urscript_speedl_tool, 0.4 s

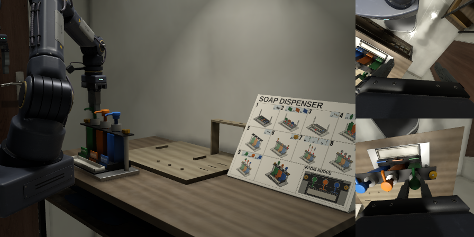R -304 208 1508, 1 100 0, -63 1 78, 28. L -642 68 1444, 0 100 0, -93 0 37, 110. Base. Camera 1192, 0 16 99, 100 0 0

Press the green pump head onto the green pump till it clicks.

speedl(in_tool([0.001, 0.000, 0.017, 0.00, 0.00, 0.00]), a=5) # right
rq_move(212) # right
speedl(in_tool([0.001, 0.000, 0.000, 0.00, 0.00, 0.00]), a=5) # left
rq_move(0) # left
set_base([0.000, 0.000, 0.000])
